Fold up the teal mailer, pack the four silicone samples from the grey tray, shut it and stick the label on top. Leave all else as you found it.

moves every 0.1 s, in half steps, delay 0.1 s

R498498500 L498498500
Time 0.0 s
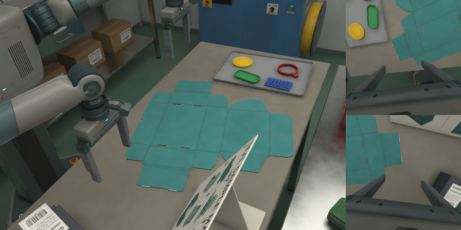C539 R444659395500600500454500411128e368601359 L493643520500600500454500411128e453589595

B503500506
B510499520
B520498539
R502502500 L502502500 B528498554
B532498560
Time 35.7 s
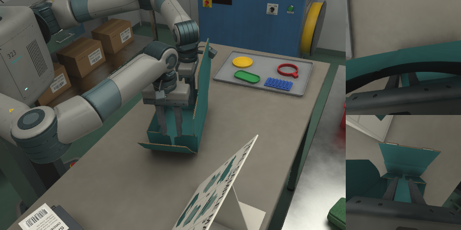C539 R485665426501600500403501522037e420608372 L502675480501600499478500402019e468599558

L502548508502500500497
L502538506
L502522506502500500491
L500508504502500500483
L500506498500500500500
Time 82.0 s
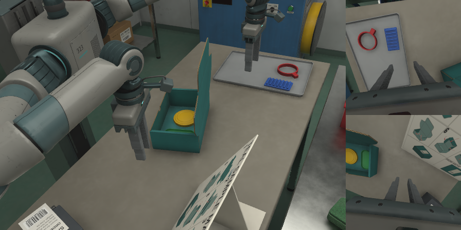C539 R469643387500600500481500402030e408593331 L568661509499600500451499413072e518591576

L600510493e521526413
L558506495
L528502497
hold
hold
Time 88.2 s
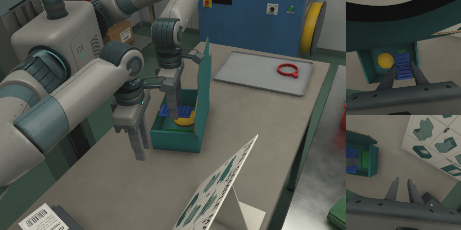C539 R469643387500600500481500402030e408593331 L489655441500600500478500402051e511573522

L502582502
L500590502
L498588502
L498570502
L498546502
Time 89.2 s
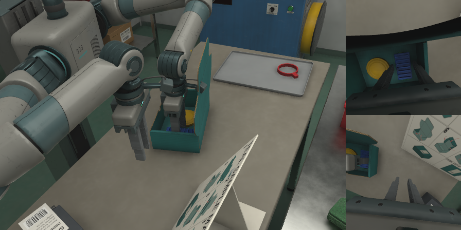C539 R469643387500600500481500402030e408593331 L490679441500600500478500402068e514586518

hold
hold
L498466502
L498430504
L500388506e483434513
L499366516500500500497
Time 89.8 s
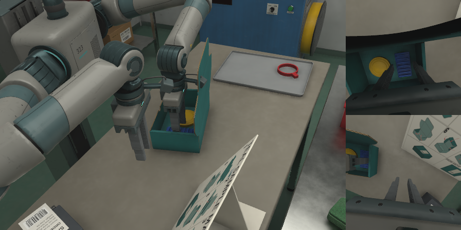C539 R469643387500600500481500402030e408593331 L490672441500600499479499402068e514584519

L507374550
L513398589500500500497
L521442627
L526476648500500500496e515486643
L528498658e510498649
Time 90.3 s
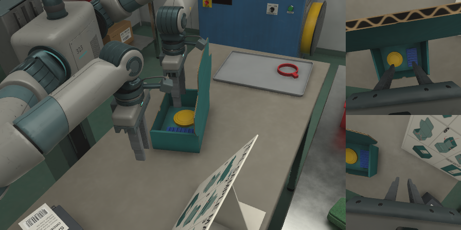C539 R469643387500600500481500402030e408593331 L493651455501600499479499402057e513570535

L528506660502500500496
L526506660
L528506662502500500496
L532508660
L540508656502500500496e468530659
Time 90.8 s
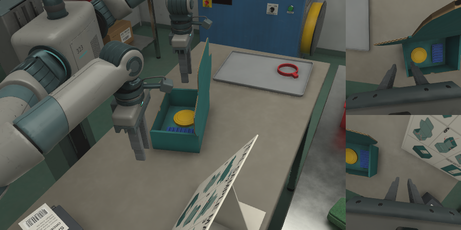C539 R469643387500600500481500402030e408593331 L500652489501600499478499402050e513571569

L565510636e467536636
L594512609502500500496e473538605
L626514571e489540560
L646516542502500500496e503536520
L657516522e515530491
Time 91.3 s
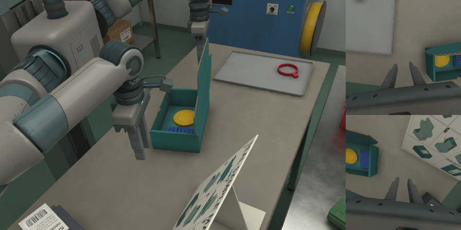C539 R469643388500600500481500402030e408593331 L518655512500600499478499402037e508579597

L659516514502500498496
L660514512
L659514514500500498496
L660514512e531528442
L660514512500500496496e534526430
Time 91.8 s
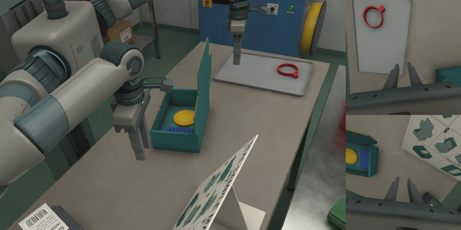C539 R469643387500600500481500402030e408593331 L551658516499600500478499402030e511585592

L660516510e537528414
L658514510e537532402
L644514509e533534396
L628512509e530534391
L614510508
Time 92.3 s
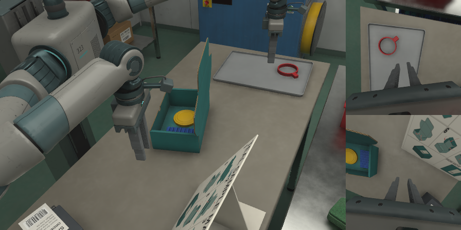C539 R469643387500600500481500402030e408593331 L584661518499600500478499402026e518591576

L598508507
L578506504
L546504500
hold
hold
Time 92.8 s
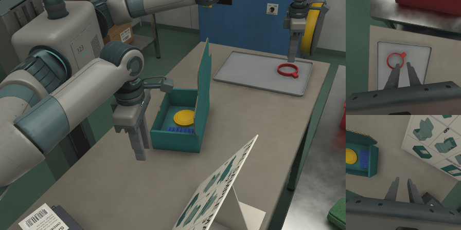C539 R469643387500600500481500402030e408593331 L601663519500600499478499402026e522598554

L500498502
hold
L498500500500500500500
hold
hold
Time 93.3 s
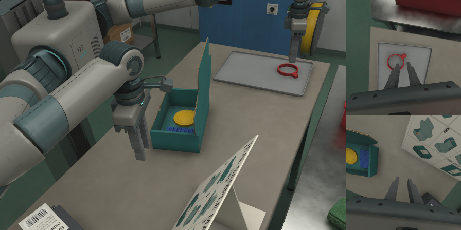C539 R469643387500600500481500402030e408593331 L602663519501600500478500402026e522598552

L498500508
L502512540
L508528575
L513542603
L512550607
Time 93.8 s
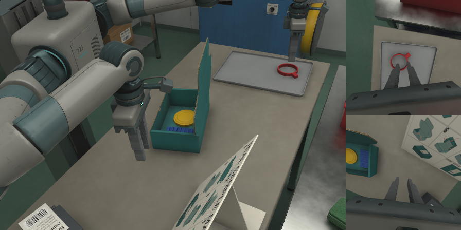C539 R469643387500600500481500402030e408593331 L603666526500600500478500402026e522600554

L508564577
L502572540
L497566512
L498546502
L496524502
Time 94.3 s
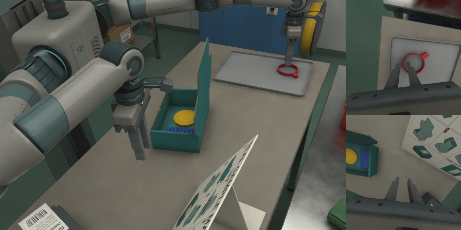C539 R469643387500600500481500402030e408593331 L605679538500600500478500402026e522608562

L496508502500500500500
hold
hold
hold
L496498502500500500475
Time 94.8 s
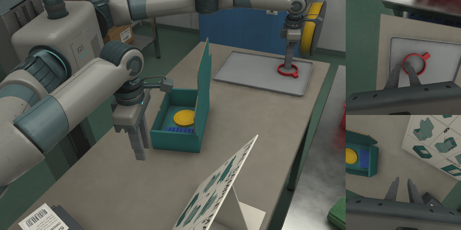C539 R469643387500600500481500402030e408593331 L605681538500600500478500402026e523610561

hold
hold
hold
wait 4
L494498502e501498490
Le501496490
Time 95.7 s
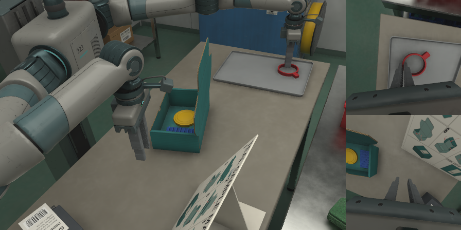C539 R469643387500600500481500402030e408593331 L605681538500600500478500402005e523610561

hold
hold
hold
hold
L496470502
L492442502
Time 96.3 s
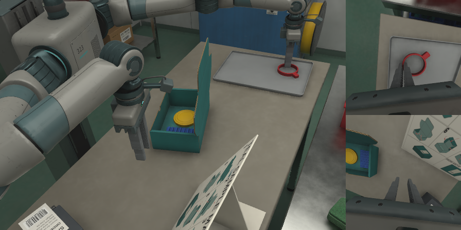C539 R469643387500600500481500402030e408594331 L605681538500600500478500402005e523609561

L474410497
L450402491
L425418484
L405444479e473448595
L389466474e471458591
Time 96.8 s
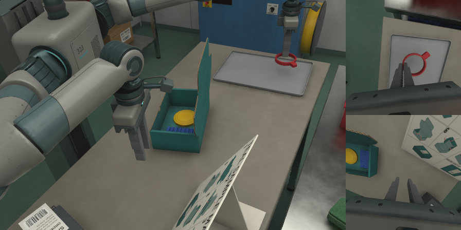C539 R469643387500600500481500402030e408594331 L599666536501600500478501402005e520598572

L377478472e470466585
L368482467e470472575
L362484467
L362484467
L362484467
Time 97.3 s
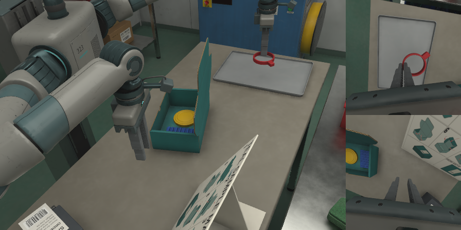C539 R469643387500600500481500402030e408593331 L574661530501600500478501402005e513590591

L362484465e478480535
L362484465e481478527
L362484465e483476519
L362484467e487480511
L362484467e490478507
